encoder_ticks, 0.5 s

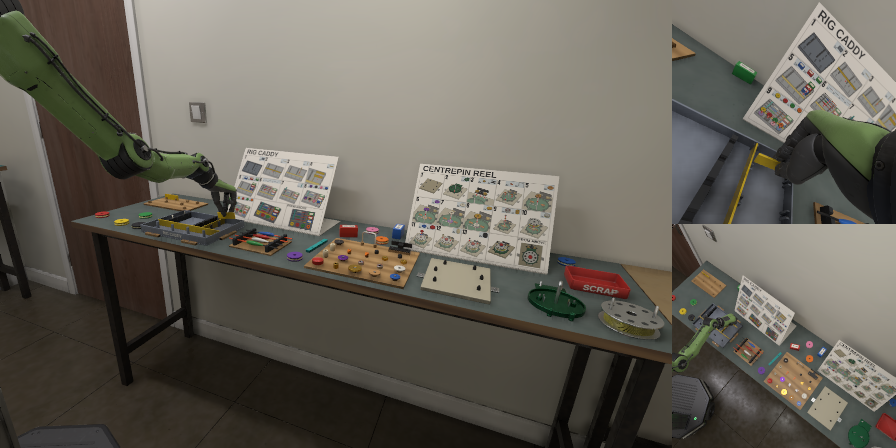R joints 22 25 58 -46 33, 582 -456 64, 4 -8 -100, 81 -59 8, 0, tips 14 39 124, 24 51 126, 6 53 125, -10 43 56. Torso joints 846. Base. Camera -691 -744 455, 94 -9 -32, -8 -100 3
2298,2336,2703,1525,2423,0,14,39,124,24,51,126,6,53,125,-10,43,56,846,0,0,2048

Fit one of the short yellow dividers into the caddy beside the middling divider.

2296,2336,2693,1542,2417,0,17,49,121,23,50,125,6,49,122,-10,43,56,846,-1,0,2048
